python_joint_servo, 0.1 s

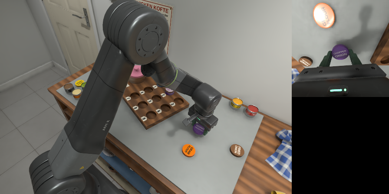R joints 16 45 85 1 40 -4, 571 -211 59, 17 -4 -99, 22 98 0, 54. Torso joints 493. Base. Camera 79 -293 701, 55 44 -71, 63 -78 0
arm.servo_j([0.278, 0.786, 1.490, 0.019, 0.692, -0.072])
arm.gripper.move(0.054)
torso.move(0.493)
base.move(0.000, 0.000, 0.000)

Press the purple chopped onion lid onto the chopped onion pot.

arm.servo_j([0.279, 0.782, 1.485, 0.019, 0.702, -0.073])
arm.gripper.move(0.043)
